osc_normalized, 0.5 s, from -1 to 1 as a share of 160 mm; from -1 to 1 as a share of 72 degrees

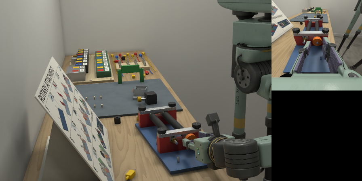R 613 64 56, -42 -87 -27, -90 44 0, 36. Base. Camera 1323 672 483, -62 -73 -29, -76 65 -5

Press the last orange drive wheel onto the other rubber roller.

[-0.115, -0.219, 0.443, 0.068, -0.034, 0.001, 0.41, 0.000, 0.000, 0.000]
